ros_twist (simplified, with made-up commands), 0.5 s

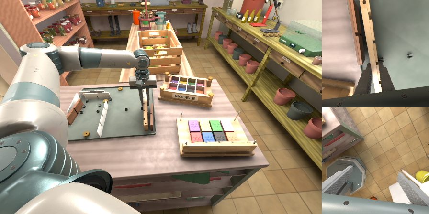R 432 -379 1031, 0 0 -100, 0 -100 0, 128. L 550 445 880, 0 0 -100, -64 77 0, 19. Base. Head 34 45. Camera 122 46 1427, 58 40 -71, 56 -83 0

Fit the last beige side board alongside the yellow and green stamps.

right_twist: {linear: {x: 0.000, y: 0.000, z: 0.000}, angular: {x: 0.00, y: 0.00, z: 0.00}}
right_gripper: {position: 0.128}
left_twist: {linear: {x: 0.001, y: -0.001, z: 0.080}, angular: {x: 0.00, y: 0.00, z: 0.01}}
left_gripper: {position: 0.000}
cmd_vel: {linear: {x: 0.000, y: 0.000}, angular: {z: 0.000}}
head: {pan: 0.00, tilt: 0.00}
